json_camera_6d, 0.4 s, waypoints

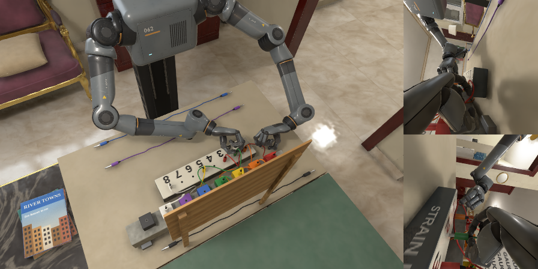R 147 74 1079, 41 91 -4, 91 -41 -7, 0, tips 17 36 107, 25 54 110, 6 44 72, -13 40 64. L 271 62 1142, -25 93 26, 96 21 16, 13, tips 17 -26 107, 26 -67 109, 6 -43 75, -13 -40 67. Base. Camera 1896, 3 -52 -86
{"right": {"position": [0.147, 0.074, 1.079], "rotation": [0.080, 0.012, 0.997, 0.908, -0.413, -0.068], "gripper": 0.000, "thumb": [0.017, 0.036, 0.107], "index": [0.025, 0.054, 0.110], "middle": [0.006, 0.044, 0.072], "ring": [-0.013, 0.040, 0.064]}, "left": {"position": [0.271, 0.062, 1.142], "rotation": [-0.095, -0.292, 0.952, 0.963, 0.214, 0.162], "gripper": 0.013, "thumb": [0.017, -0.026, 0.107], "index": [0.026, -0.067, 0.109], "middle": [0.006, -0.043, 0.075], "ring": [-0.013, -0.040, 0.067]}, "base": [0.000, 0.000, 0.000]}

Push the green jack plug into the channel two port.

{"right": {"position": [0.147, 0.083, 1.095], "rotation": [0.077, 0.011, 0.997, 0.909, -0.411, -0.066], "gripper": 0.000, "thumb": [0.018, 0.042, 0.105], "index": [0.024, 0.047, 0.106], "middle": [0.006, 0.044, 0.067], "ring": [-0.013, 0.040, 0.059]}, "left": {"position": [0.271, 0.063, 1.143], "rotation": [-0.095, -0.292, 0.952, 0.963, 0.214, 0.162], "gripper": 0.013, "thumb": [0.018, -0.026, 0.108], "index": [0.025, -0.067, 0.109], "middle": [0.006, -0.044, 0.074], "ring": [-0.013, -0.040, 0.067]}, "base": [0.000, 0.000, 0.000]}
